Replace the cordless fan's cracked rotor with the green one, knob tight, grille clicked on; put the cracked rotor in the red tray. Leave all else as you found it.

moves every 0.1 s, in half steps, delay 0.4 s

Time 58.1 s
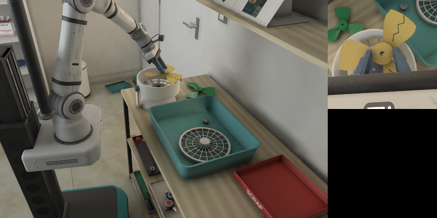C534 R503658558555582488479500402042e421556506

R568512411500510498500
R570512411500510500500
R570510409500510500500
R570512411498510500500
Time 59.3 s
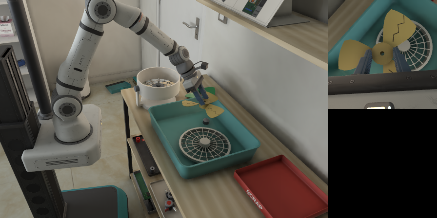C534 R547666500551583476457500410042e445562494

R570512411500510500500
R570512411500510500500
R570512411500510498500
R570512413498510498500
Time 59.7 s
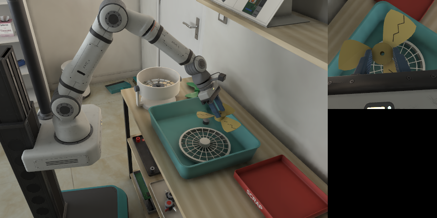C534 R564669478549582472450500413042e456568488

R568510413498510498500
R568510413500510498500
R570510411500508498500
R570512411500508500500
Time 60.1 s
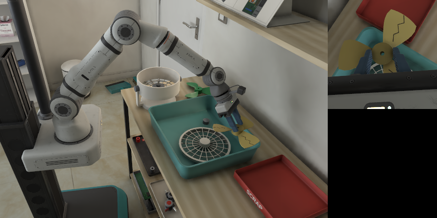C534 R577671461547582468444500417042e468577481

R570514411500510500500
R568514413500510498500
R566518415498510498500
R559530424498510498500
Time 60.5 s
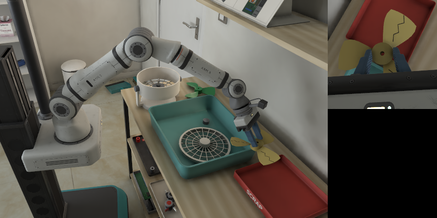C534 R592674442545583466439500421042e480591472

R549544440500510498500
R530544462500508498500
R512534484
R503516496498502500500
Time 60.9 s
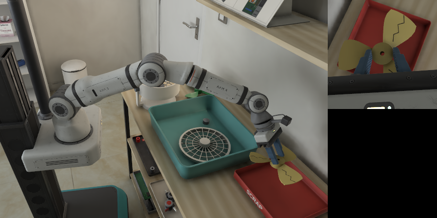C534 R605678424542583462433500426042e491612464

R500504500
hold
hold
hold
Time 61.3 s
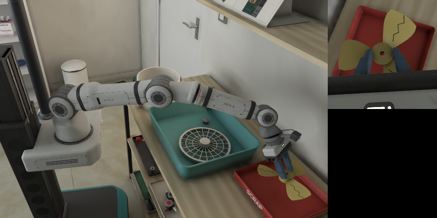C534 R609686419541582460430500428042e495626461

hold
R500516504
R503536508
R505556509
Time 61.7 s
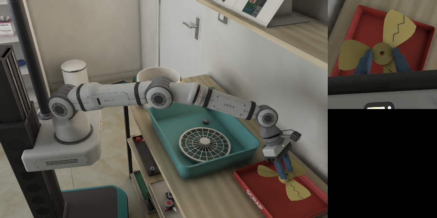C534 R609686419540582460430499429042e495626461

R503562508
R500558504
R498552502
R500538500
R500526500500500500516
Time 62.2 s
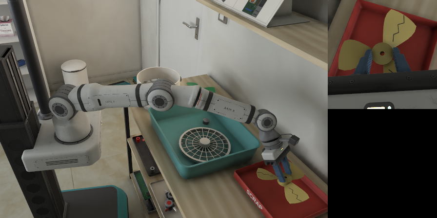C534 R610695420540582460430499429042e497632462

R500510500
hold
hold
hold
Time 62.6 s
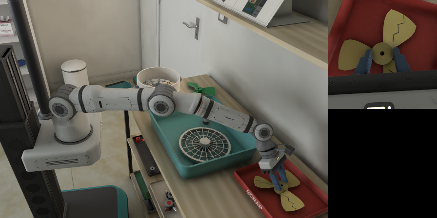C534 R610705420540582460430499429042e498636462

hold
hold
hold
R500480500
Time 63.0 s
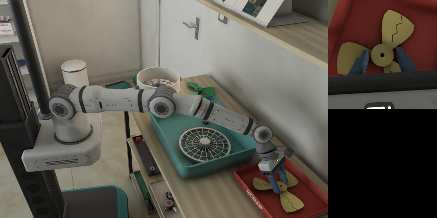C534 R610706420540582460430499429058e498637462

R498458502
R497436506500496500500
R496426515500492500500
R489424540502488500500
R478430569502484502500
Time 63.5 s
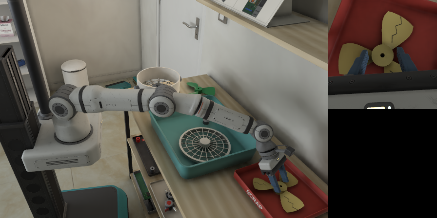C534 R610702421540582460430500429058e497634462

R469444590500482504500
R466464601500484504500
R466482607500484502500
R466490607500486502500
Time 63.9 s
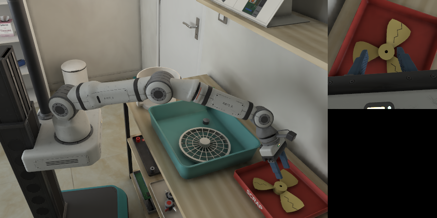C534 R607685431544583465438500422058e493616465

R465496607502486502500
R465500607502486504500
R463500607500486504500
R465500609500486502500
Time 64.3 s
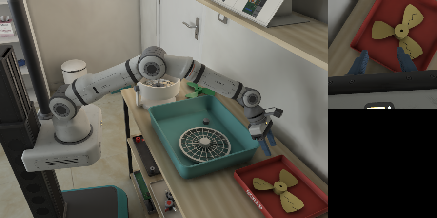C534 R601681451546583469446499416058e486600475

R465500609502486502500
R463500607502488502500
R463500607502488502500
R465500607500486502500
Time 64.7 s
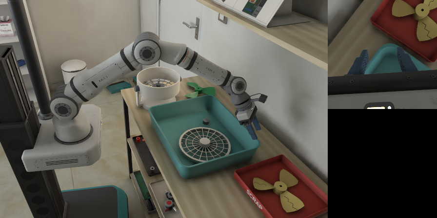C534 R592681478548584475456498410058e481592485

R465502607500486504500
R465500607502486504500
R463500607502486502500
R463500607500486502500
